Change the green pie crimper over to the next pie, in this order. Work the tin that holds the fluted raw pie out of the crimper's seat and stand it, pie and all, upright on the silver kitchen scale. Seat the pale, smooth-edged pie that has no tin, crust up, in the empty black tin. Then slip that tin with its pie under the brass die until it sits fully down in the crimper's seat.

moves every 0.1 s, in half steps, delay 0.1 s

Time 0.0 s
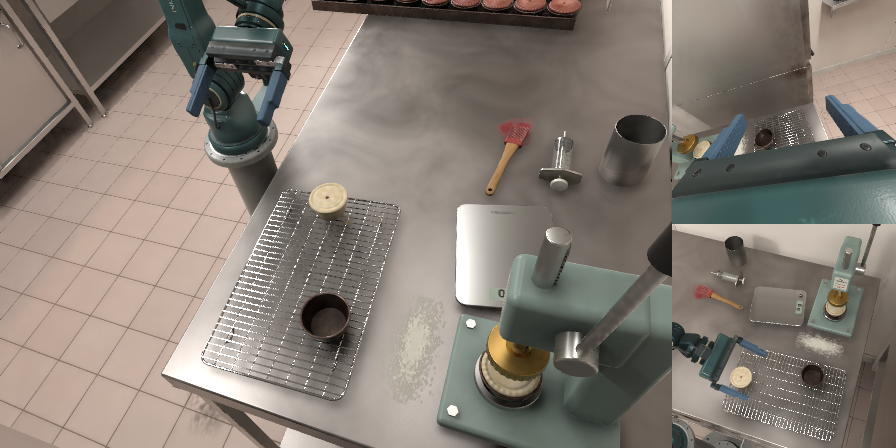C551 R442598382466540415408503538110

hold
R510510493500496500500
R529524479500490500500
R552542465502482501500
R572558454502474501500
R582566447502472501500
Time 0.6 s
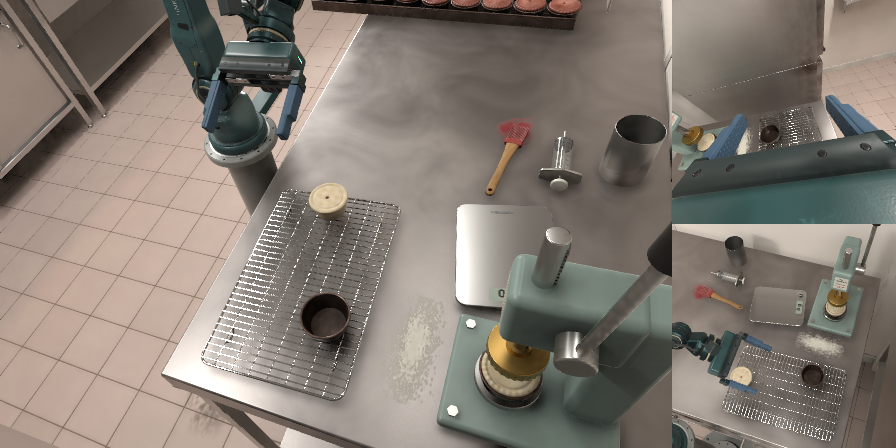C551 R449604377473540412405503530110

R587570444502470501500
R589570445502472501500
R589570445502472501500
R590572443502472501500
R590570443502474499500
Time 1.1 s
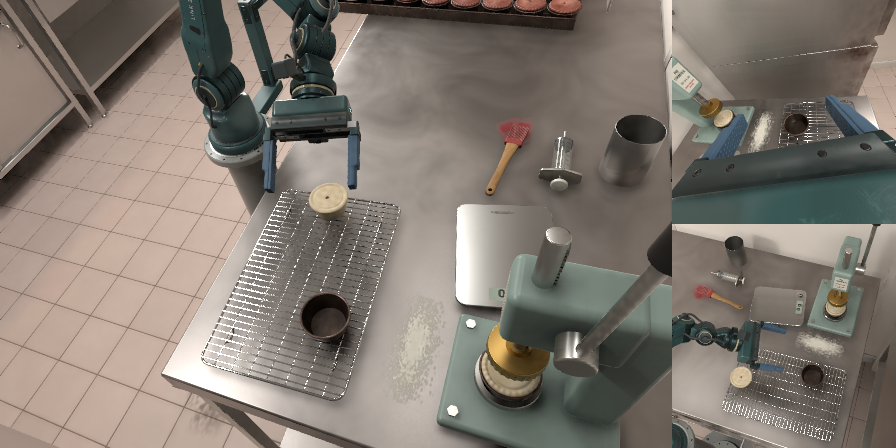C551 R471621363494542409400502507110

R589570447502476501500
R589570445502476501500
R587570444502474501500
R587570446502476501500
R587570446502476501500
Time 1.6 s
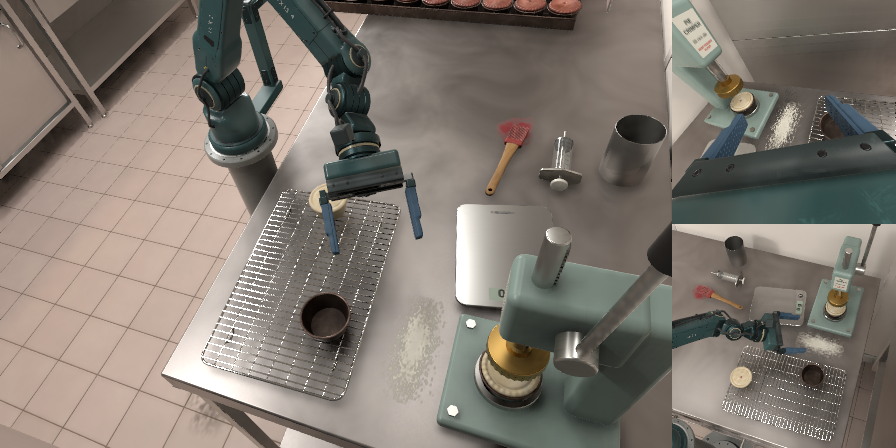C551 R492639349513543411401501486110

R587570446500478500500
R587570444500478500500
R589570447501478502500
R587568446501478502500
R582564449499480502500
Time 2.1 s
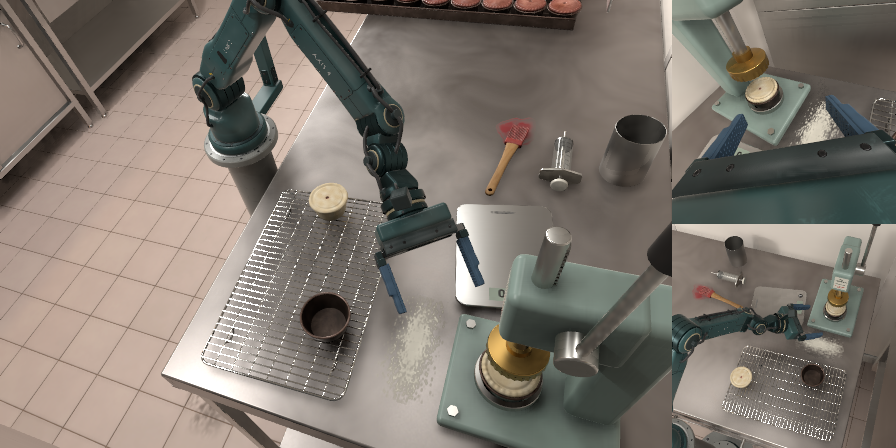C551 R514657336528545415405500468110

R566554459500482500500
R550540471500486500500
R528520483
R513508491
hold
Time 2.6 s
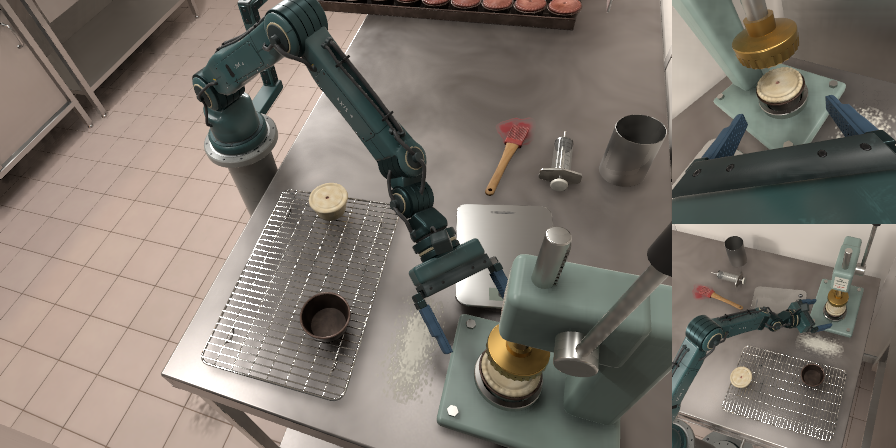C551 R526667327537545419409500458110

hold
hold
R509504482500500500490
R520508460
R528510446502498501500
R530510442
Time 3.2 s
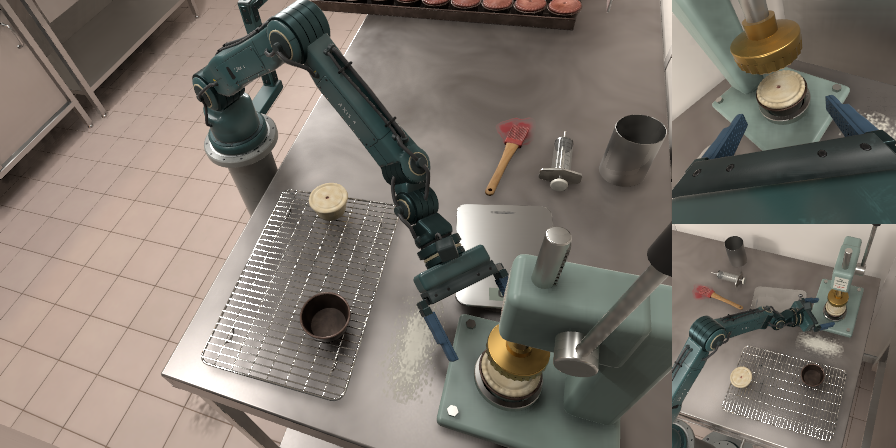C551 R528668324537545419409500458110

R526508447
R520508460
R511502478
hold
R501498498
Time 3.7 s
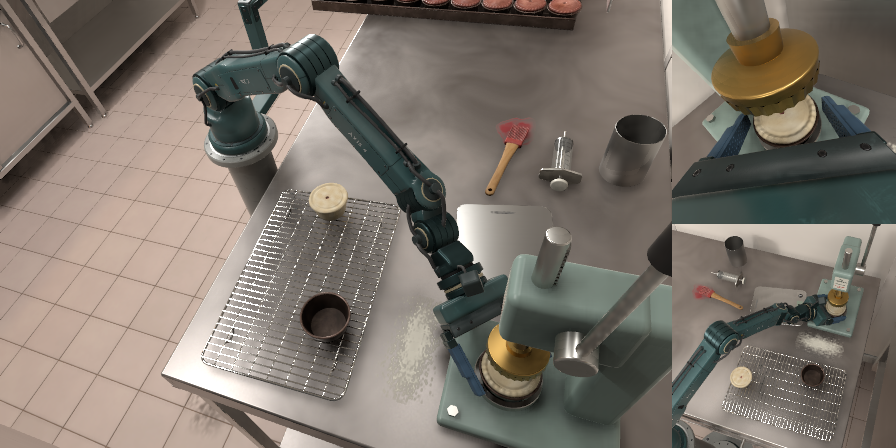C551 R534670312538546420409500457100

hold
hold
R500500500500500500477
hold
hold
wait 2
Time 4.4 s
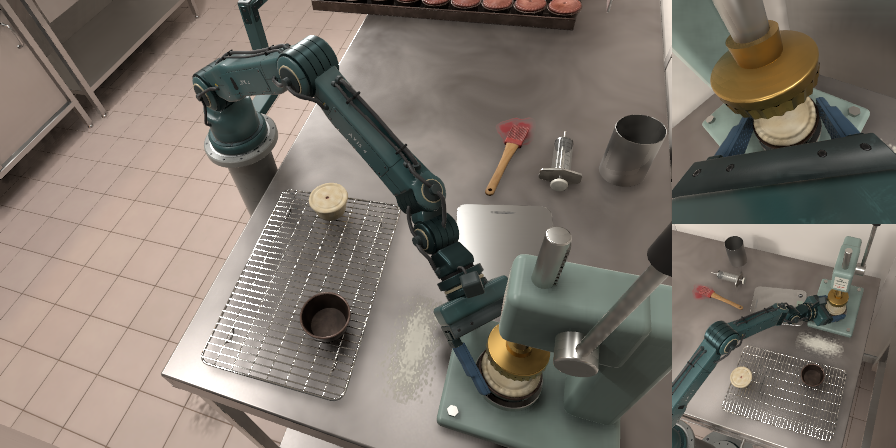C551 R534670312538546420410500457084

hold
hold
R500500500500500500493
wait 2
R500482500
R498464506
R488458528
R475472557
R472486581500498500500
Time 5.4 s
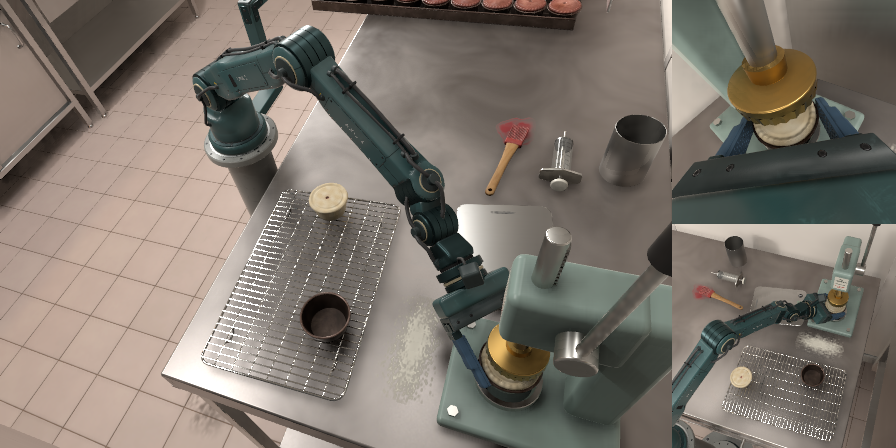C551 R533665314538546420410500457084

R482494597500494500500
R502498607500486500500
R526498612500478500500
R540500612500474500500
R548502612500472500500
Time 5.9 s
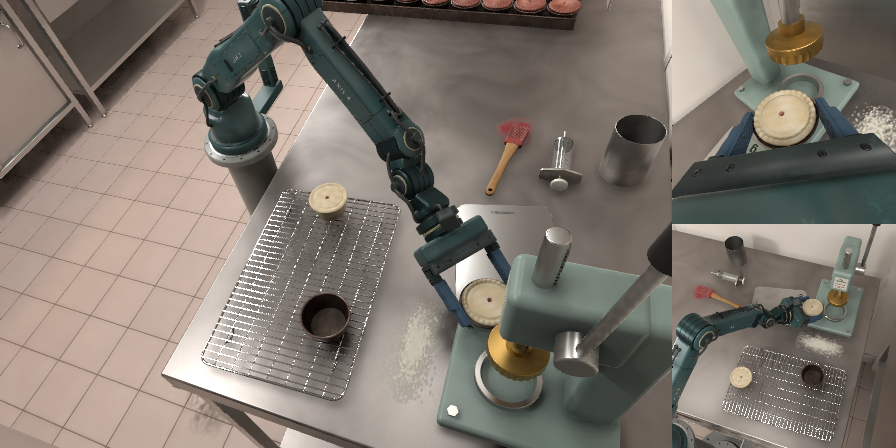C551 R531663338545546423414500450084

R552502615500472500500
R550502613499472498500
R546510605498472499500
R539518593500474500500
R526528560500484500500
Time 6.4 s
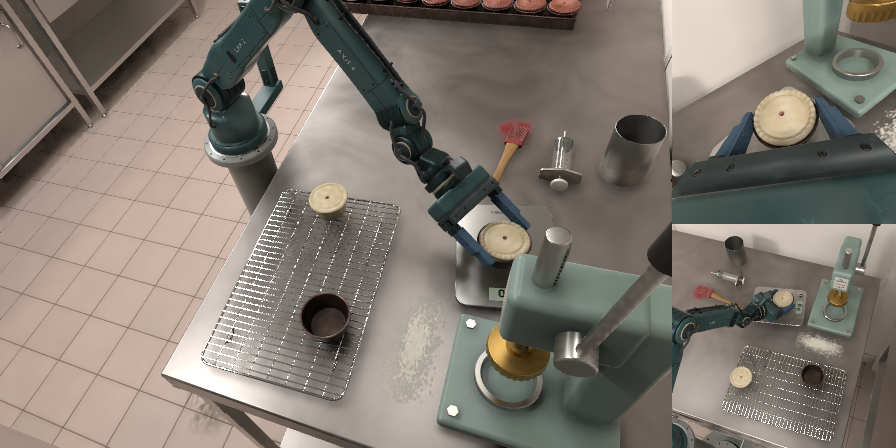C551 R543664366562545436428500431084

R511534526
R503524505500498500500
hold
R500500500
hold
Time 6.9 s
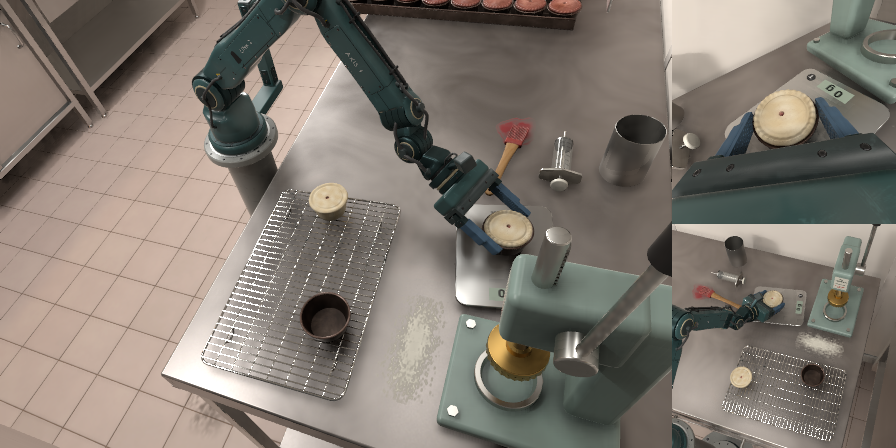C551 R547670374566545441433500425084

hold
R500502500
R500506500
R500510500
R500512500
R500512500
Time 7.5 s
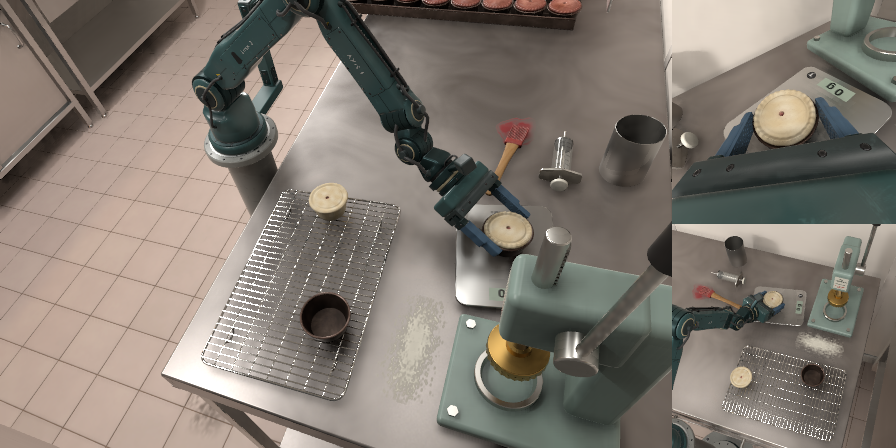C551 R547671374566545440433500425084

R498514499
R500500500
hold
hold
hold
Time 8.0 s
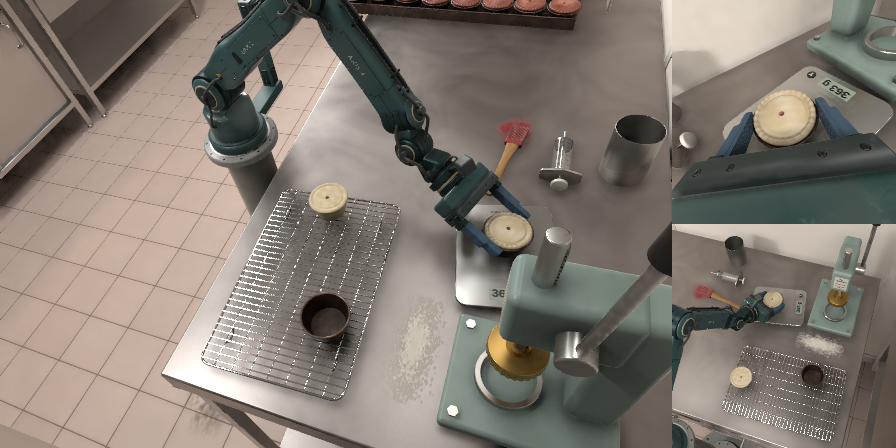C551 R547671374566545440433500425084

hold
hold
R498500499500500500511
hold
hold
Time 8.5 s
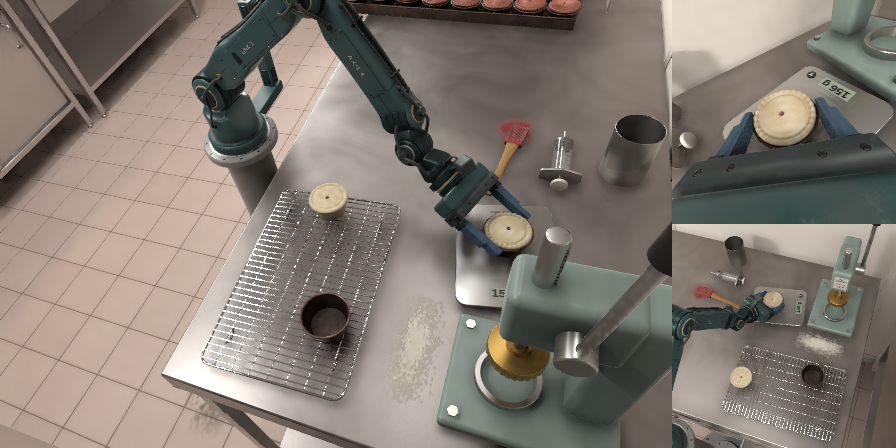C551 R547671374567545441433500425084

hold
hold
hold
hold
hold
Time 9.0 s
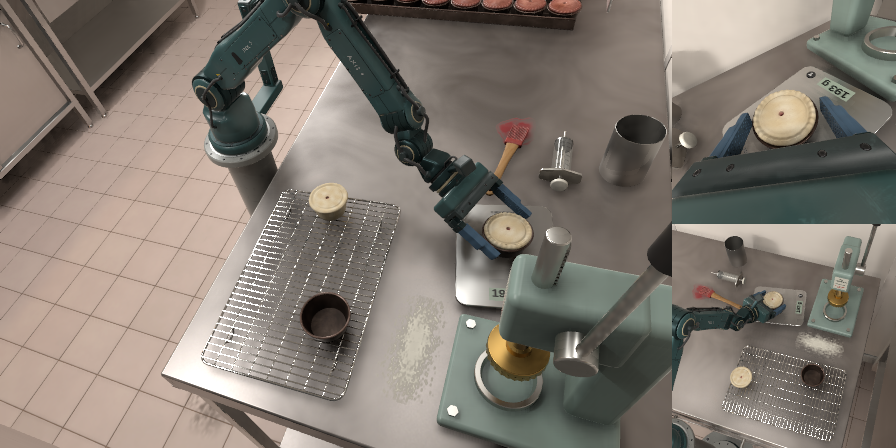C551 R547671374566545440433500425095

R488484511
R472466523
R452452536503500503500
R436450542507502506500
R415464540514506515500
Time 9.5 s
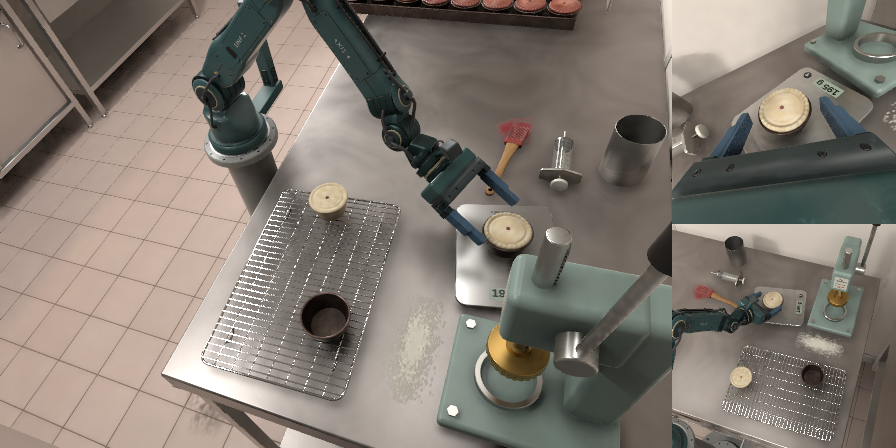C551 R540665379566547441433500426095

R398480537520508523500
R385490535526510526500
R381492536528512527500
R381494536528512527500
R381494536529512527500
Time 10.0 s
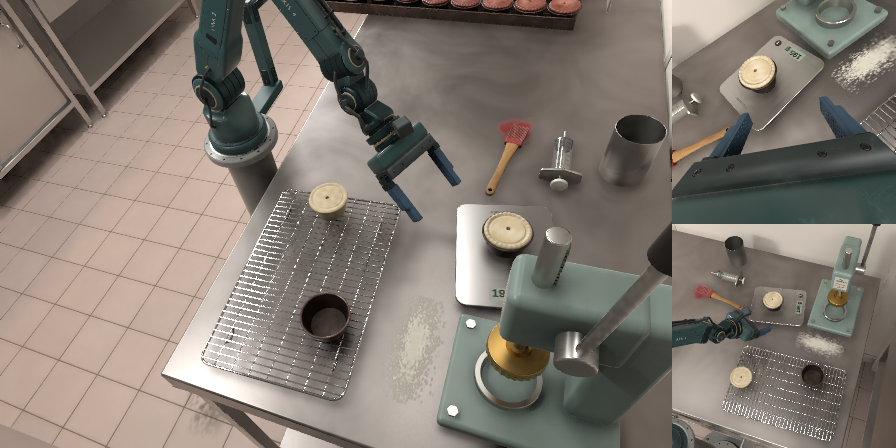C551 R514660388551568447428501431095

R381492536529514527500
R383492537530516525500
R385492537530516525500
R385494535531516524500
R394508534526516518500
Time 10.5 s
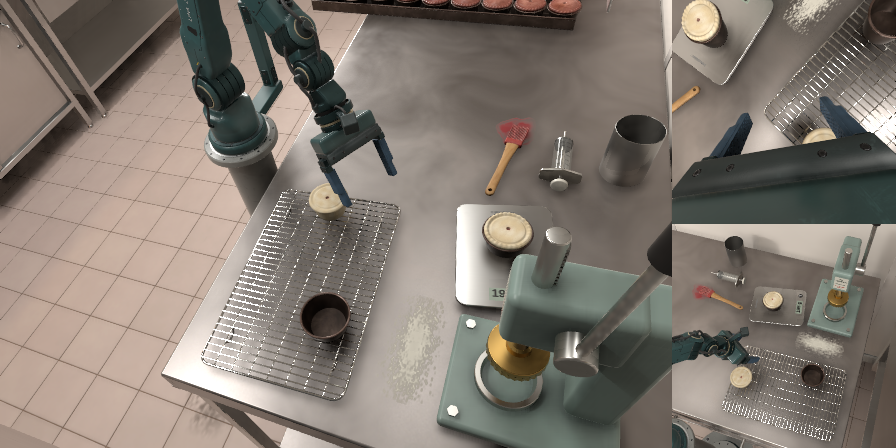C551 R485658398529588462420500440095

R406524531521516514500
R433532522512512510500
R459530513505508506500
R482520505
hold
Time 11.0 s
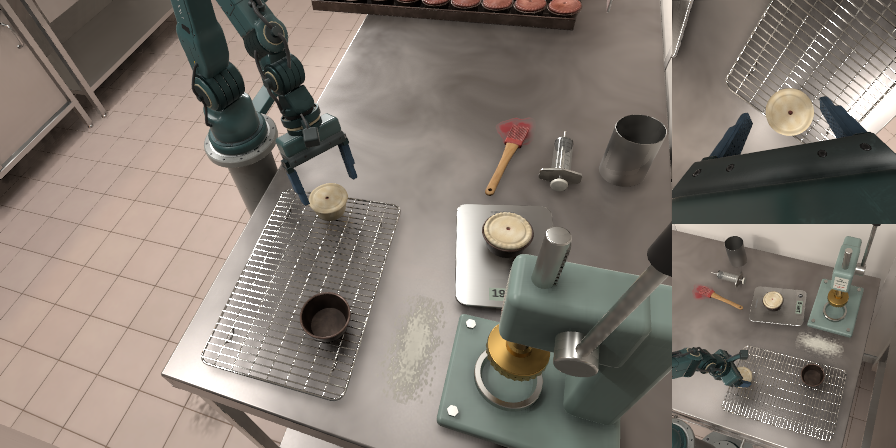C551 R468663404517594471414500449095

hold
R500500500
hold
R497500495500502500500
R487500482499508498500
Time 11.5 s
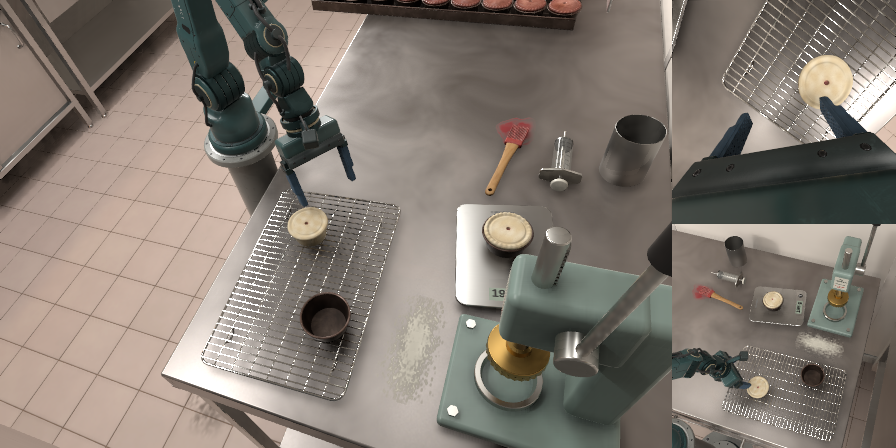C551 R467664404517594471414500449095

R475502464497514497500
R465502450493520496500
R462502443491522495500
R468500453492518498500
R478500469494512498500
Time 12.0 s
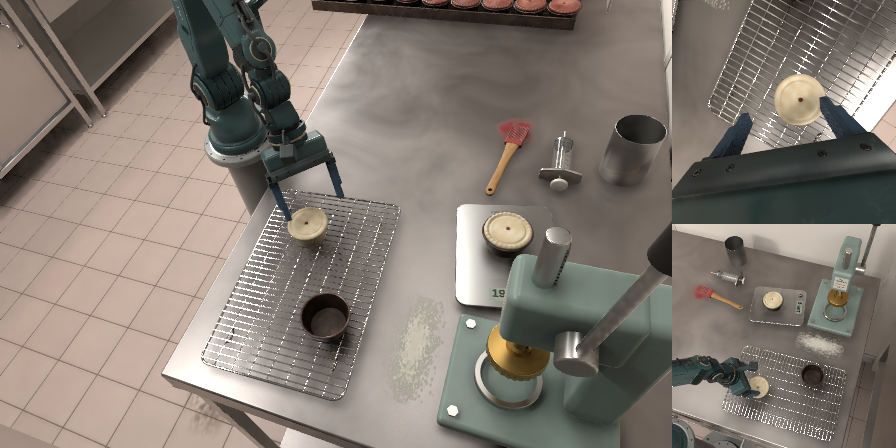C551 R460664393516592464408501462095

R488500484
hold
hold
R497500495496498499500
R495500488492498498500
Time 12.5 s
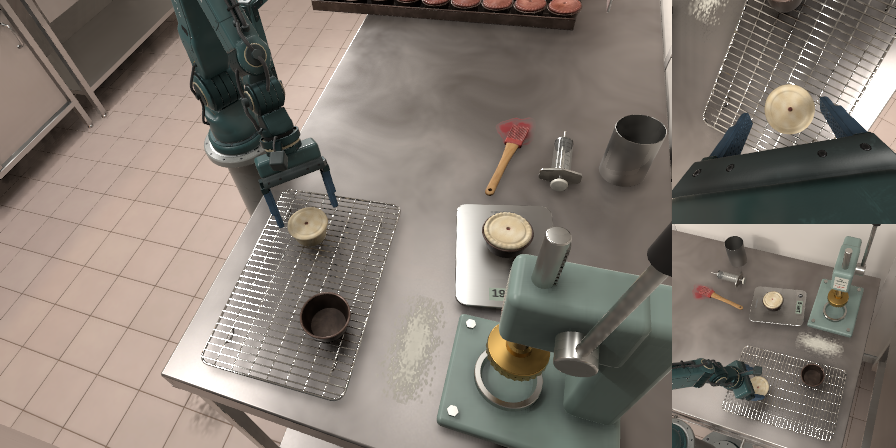C551 R458664390515591462406501465095

R495500490
hold
hold
hold
R500514500499500502495
R500526500
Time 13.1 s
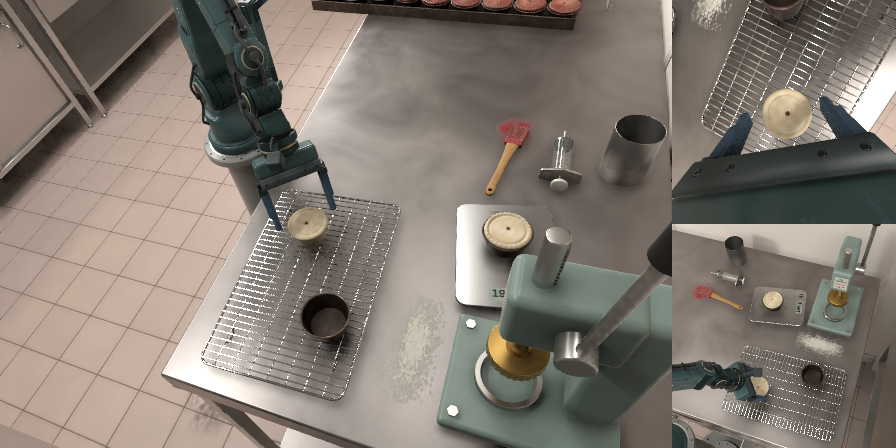C551 R457664389516590459407500464095

R500532500498498499500
R500526500
R498516499
R500506500500500500495
hold
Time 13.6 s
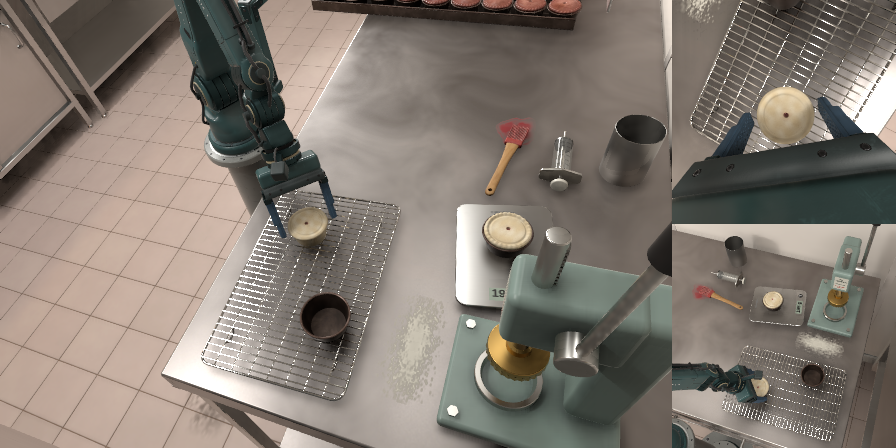C551 R457670388516589458407500464085

R500500500500500500495
hold
R500500500500500500495
hold
R500500500500500500495
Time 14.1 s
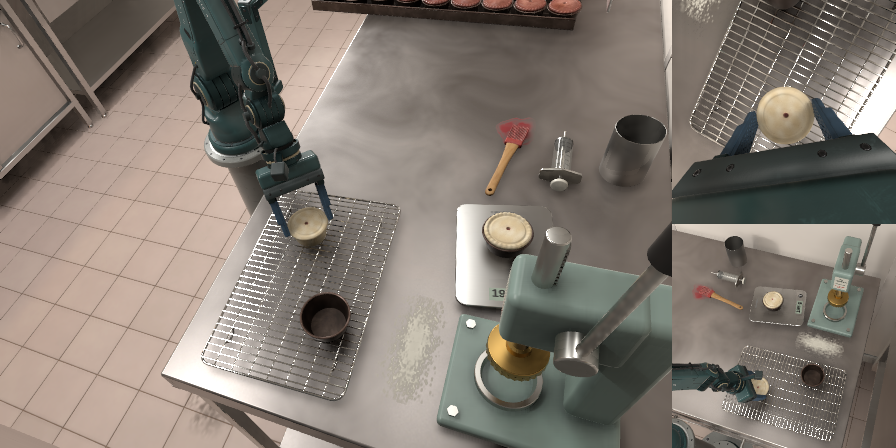C551 R457670389516589458407500464075

hold
hold
R500500500500500500495
hold
R500500500500500500495
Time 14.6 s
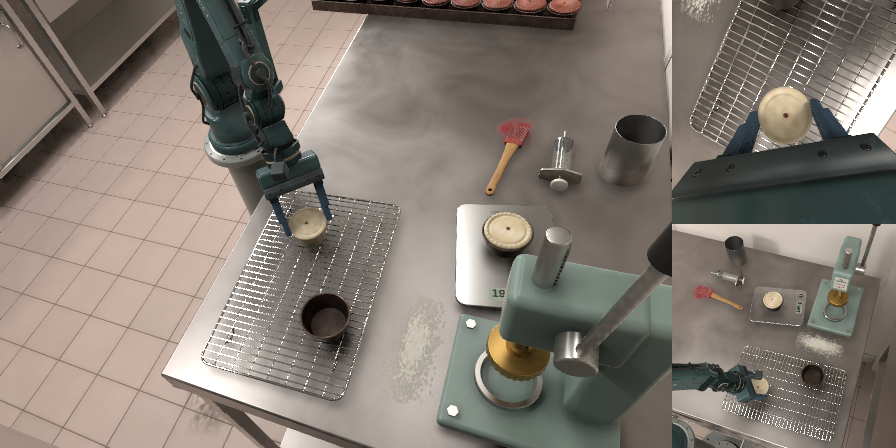C551 R457670389516589458407500464070

hold
hold
R500500500500500500497
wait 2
R500480500
R501458498
R503440488500502500500
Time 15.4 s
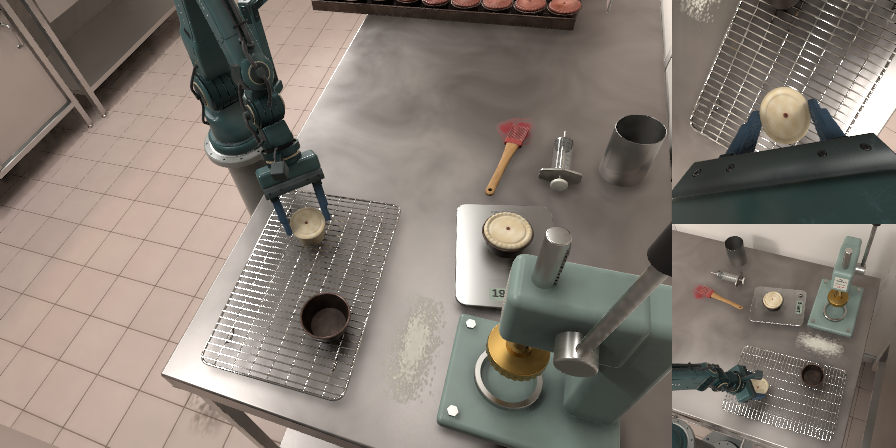C551 R457669389516590459407500464065

R505440474500506500500
R511456443500510500500
R515476415500512500500
R519492399500514500500
R520496397500514500500
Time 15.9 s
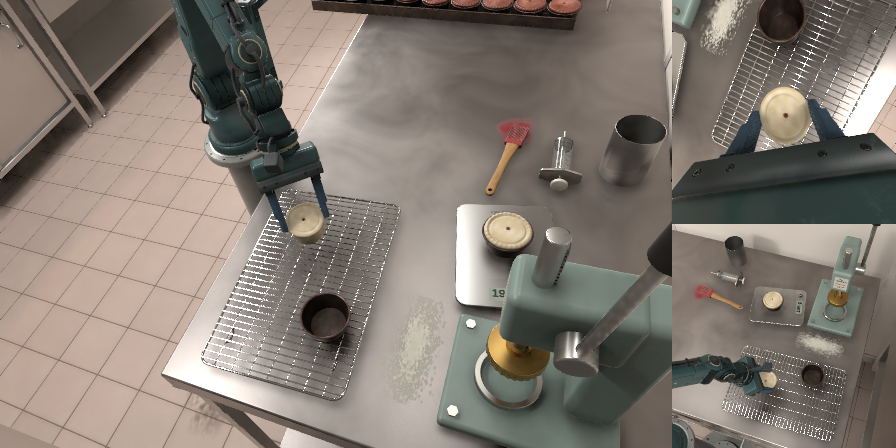C551 R459658378514590458405500469065

R519498401500514500500
R518498411500512500500
R514498431500510500500
R509498455
R505498476
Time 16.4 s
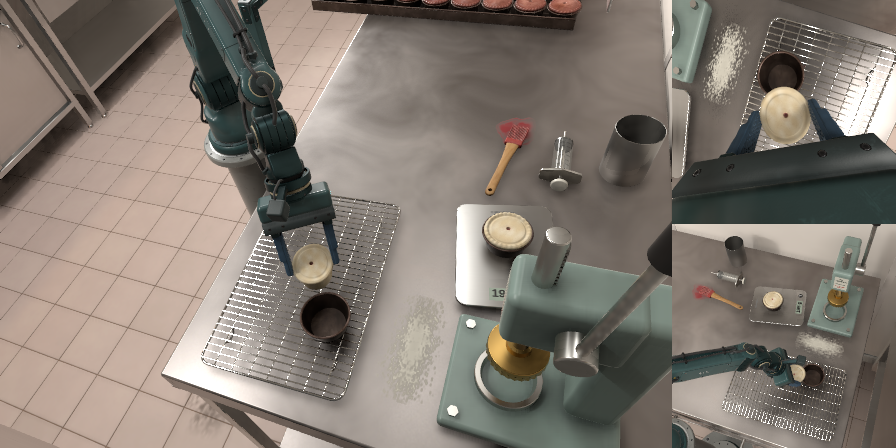C551 R463657355509590457402500480065

R502500492498502499500
hold
hold
hold
R504500480
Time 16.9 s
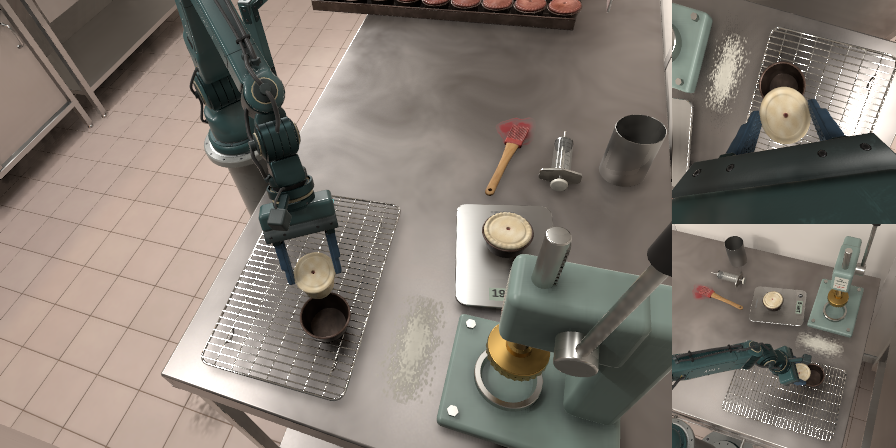C551 R464657352508590457402500481065

R508500459
R511504443500502500500
R511508443
R508518459500502500500
R504528478
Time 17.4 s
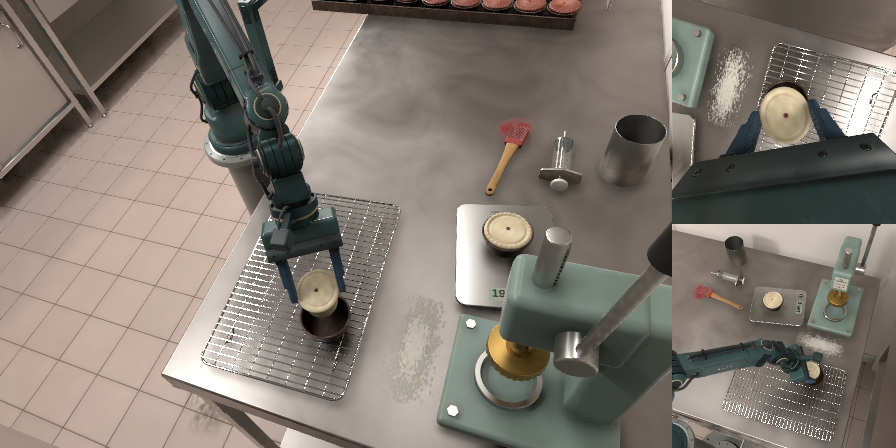C551 R466658343508590457402500482065

R502534494
R500534500
R500530500
R500526500
R499516502
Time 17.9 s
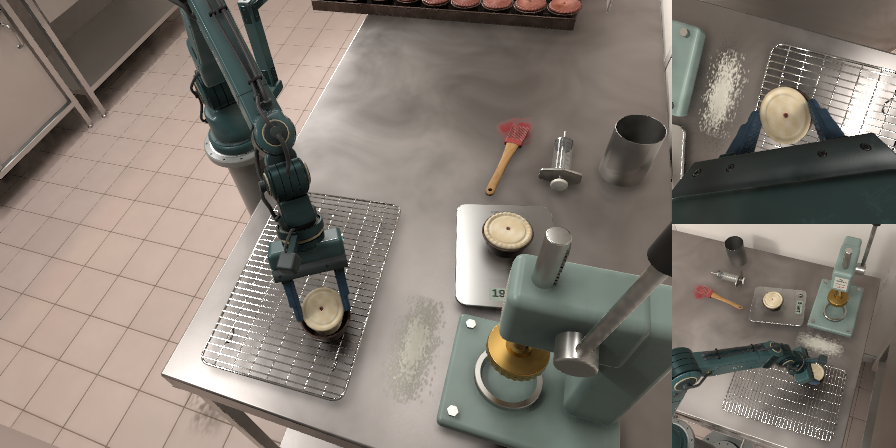C551 R466666340508590457402500483065

hold
R500500500
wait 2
R500500500500500500540
R500500500500500500540
R500500500500500500540
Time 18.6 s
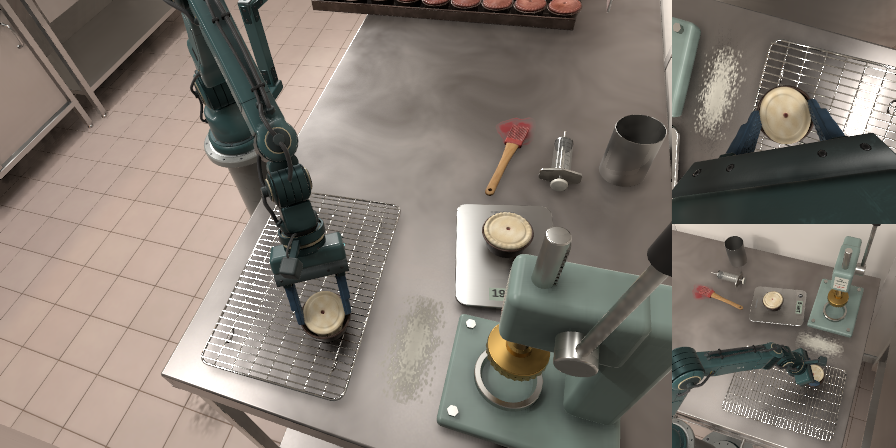C551 R466668340508590457402500483065

R500498500500500500540
hold
hold
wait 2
R500502500492498498500
R501504498482496497500
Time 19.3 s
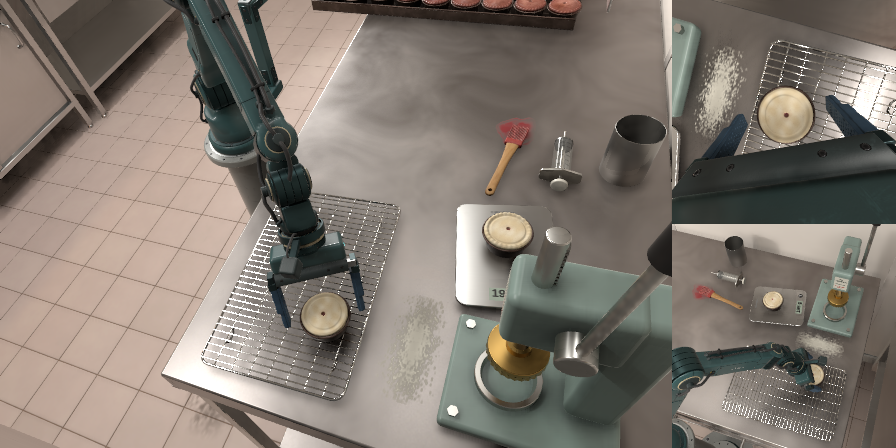C551 R466668340508590457402500483110

R501506498473494494500
R501506498467494492500
R501504498463492491500
R501504498463492491500
R501504498463492491500
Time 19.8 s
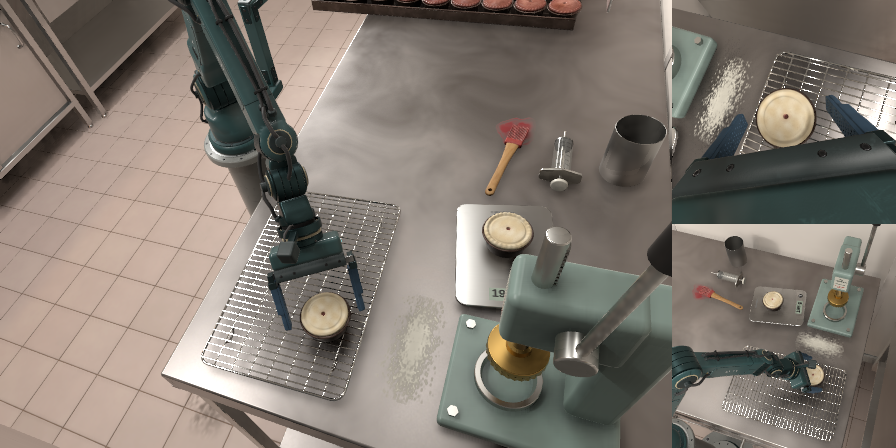C551 R466669340514577438403500478110

R501504496462492489500
R502504499464492489500
R501504498465492490500
R502506501473494492500
R500510500483496495500
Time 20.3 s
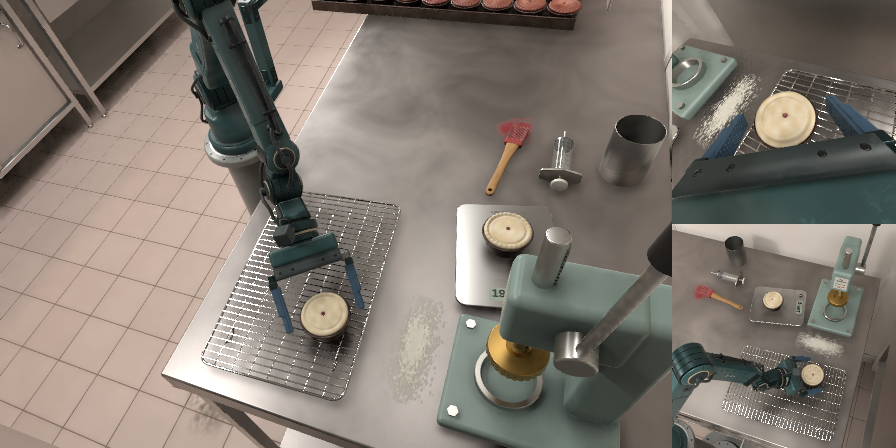C551 R466670339525553419404500471110

hold
hold
hold
R500500500500500500467
hold
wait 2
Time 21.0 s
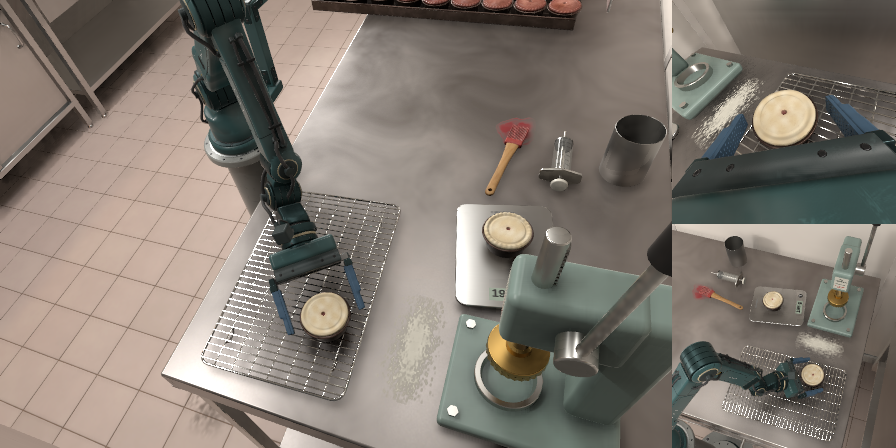C551 R466672339527546415405500469110

hold
hold
hold
hold
R500502500500500500493
R500502500500500500504
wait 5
R504478499
R515456498
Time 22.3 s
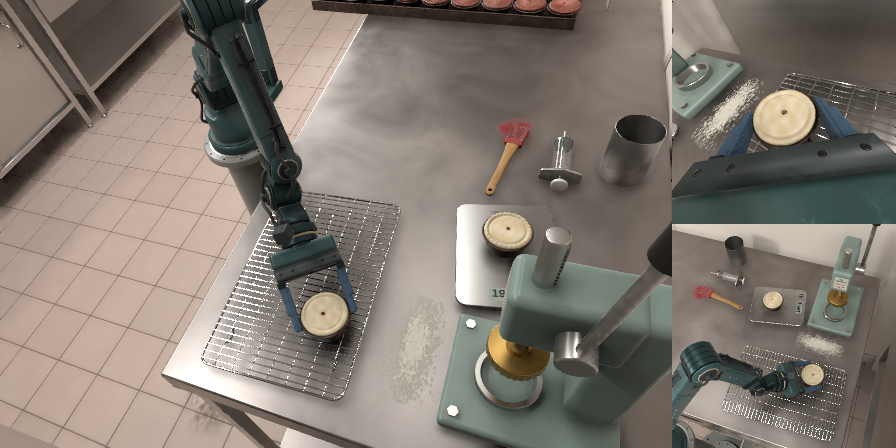C551 R466672339527545415405500469083

R548450493500496500500
R584464489500492500500
R609482484498490499500
R620492483498490499500
R620500483500492500500
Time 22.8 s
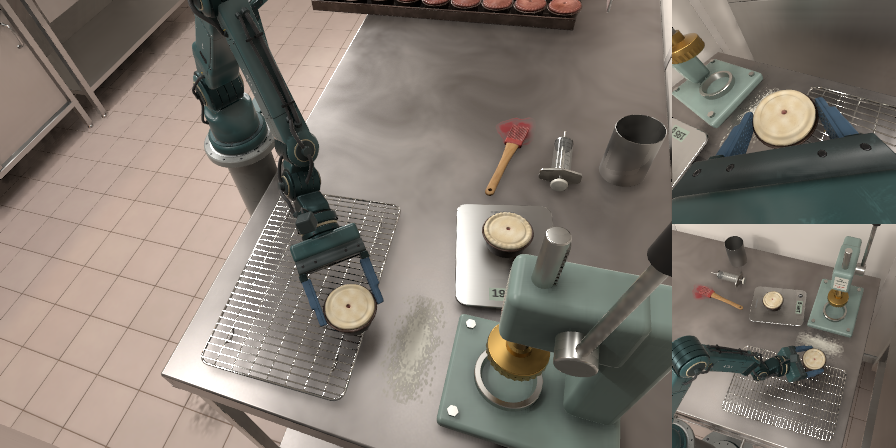C551 R481663337531546417406500465083

R621498485501492498500
R619498485
R620498483498494499500
R614500475498494499500
R602500465
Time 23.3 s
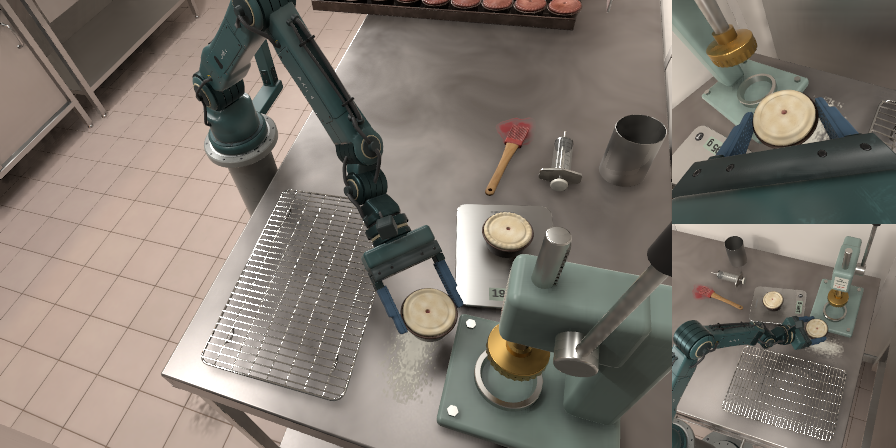C551 R511663333536546419408500460083

R581502451500498500500
R563502441500498500500
R546502436
R534502435
R522510448
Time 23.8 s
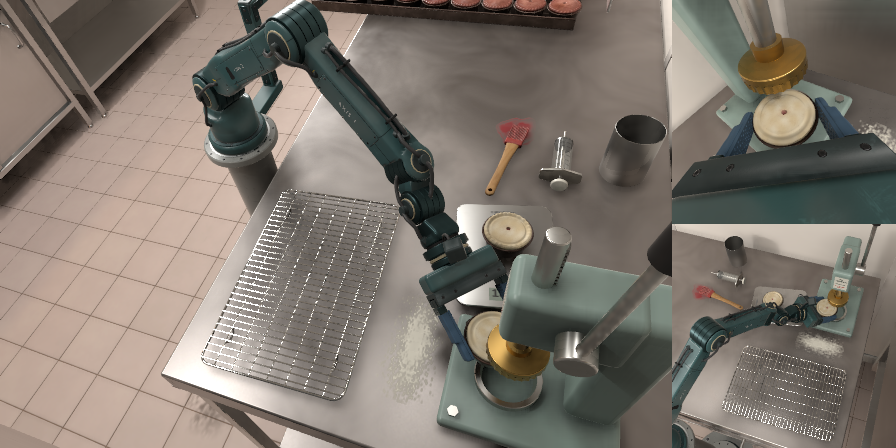C551 R531664320537546419409500458083

R512516466
R505512483
hold
hold
hold
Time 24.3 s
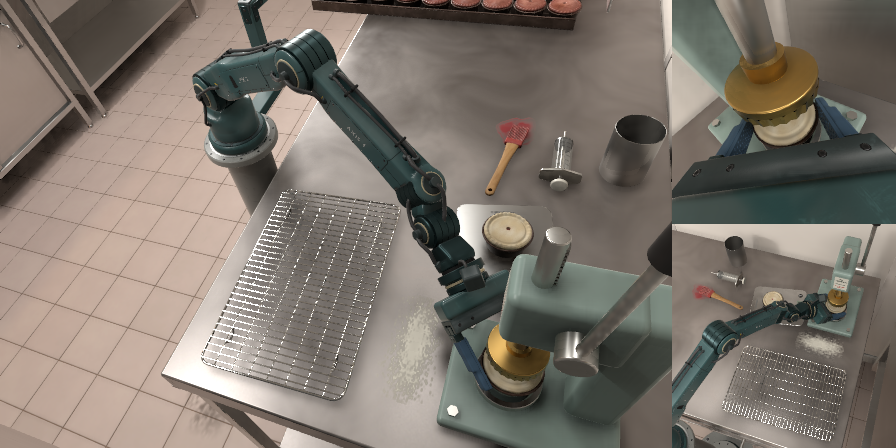C551 R534667312538545419409500458083

R500502500
R500506500
R500510500
R498512499
R498512499
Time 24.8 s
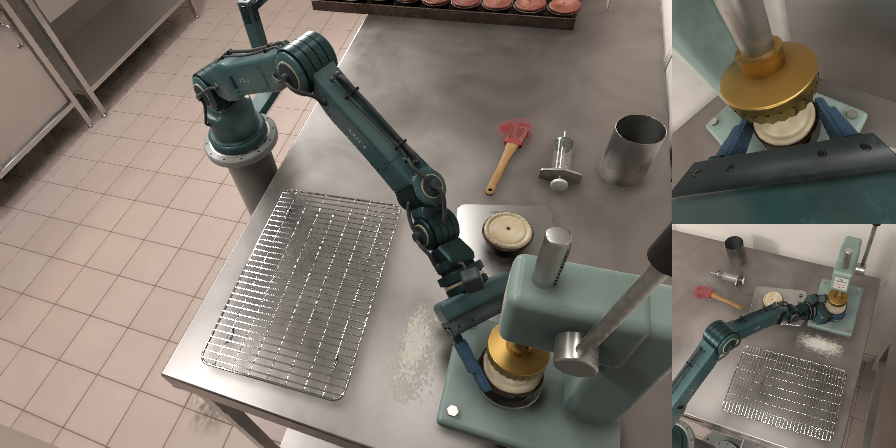C551 R534668312538545419409500458083

R498512499
R500510500
R500510500
R499510502
R500500500
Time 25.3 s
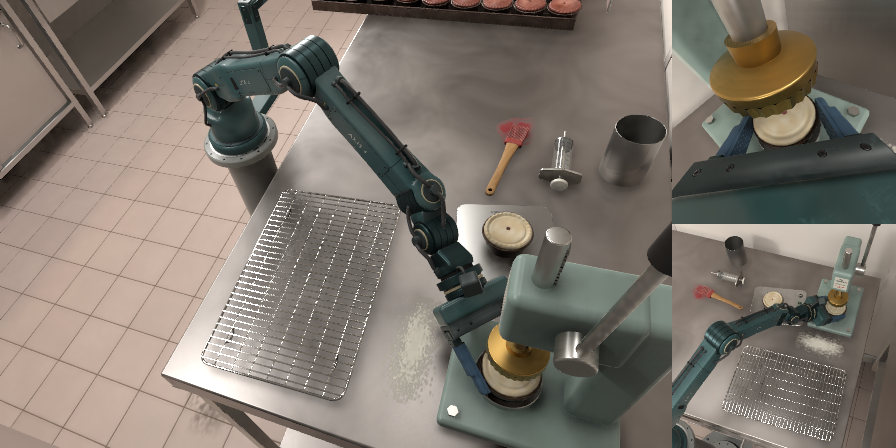C551 R534670312538545419409500458083

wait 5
R499500502500500500527
hold
hold
hold
hold
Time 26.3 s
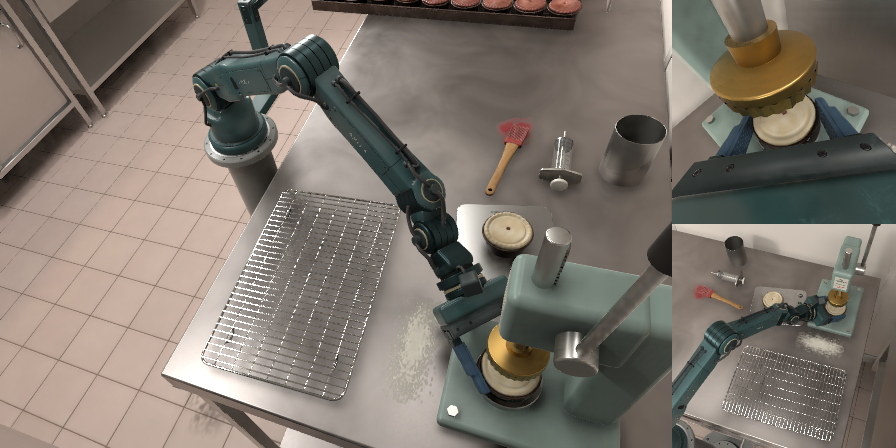C551 R534670312538545419409500458084

hold
hold
hold
R491498518
R480494540
R471490562
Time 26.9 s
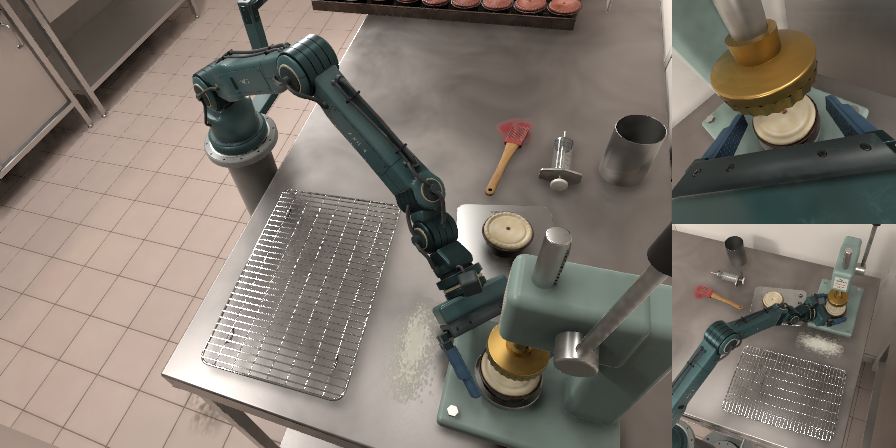C551 R533670313538545419409500458110

R466488573
R464480581
R461470582
R462460581
R465456571
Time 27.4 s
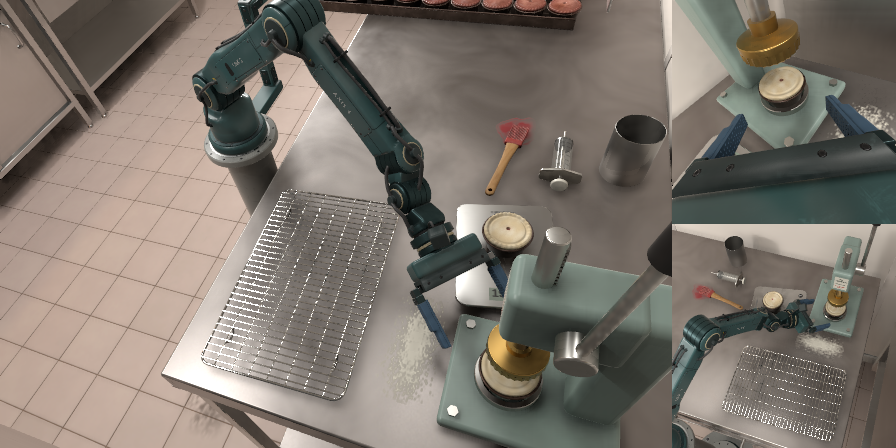C551 R525665332538545419409500458110

R474462555
R481474536
R492488519
hold
hold
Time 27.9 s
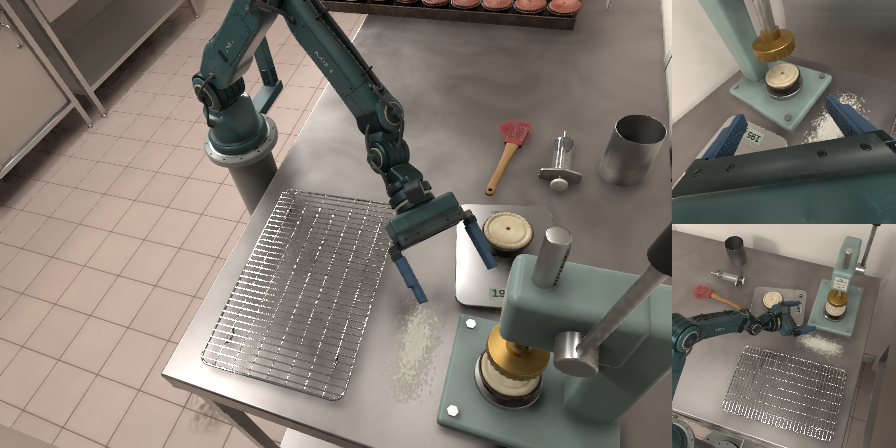C551 R519658344538545419409500458110

hold
hold
hold
hold
hold
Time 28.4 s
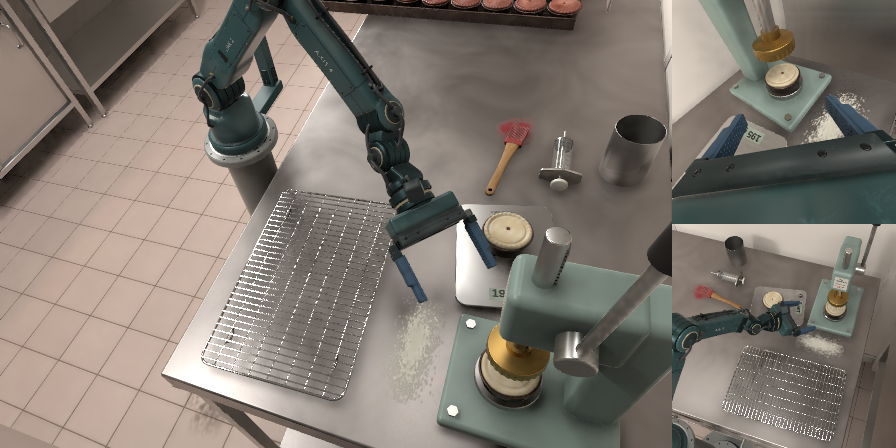C551 R519658344538545419409500458110

hold
hold
hold
hold
hold
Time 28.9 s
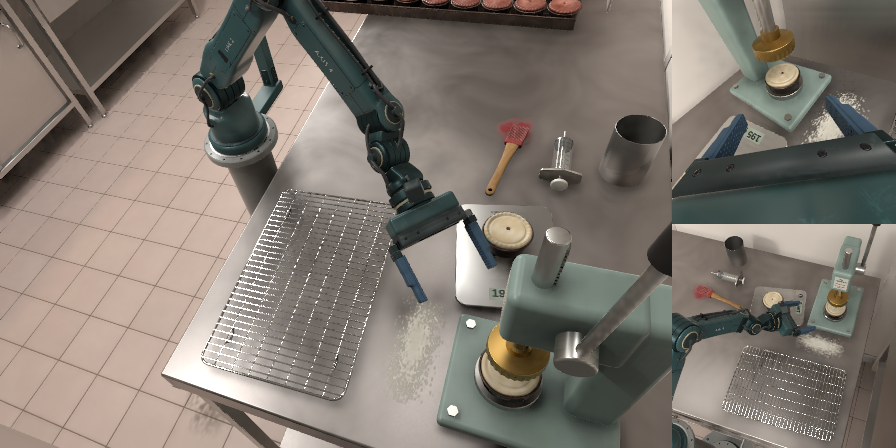C551 R519658344538545419409500458110

done
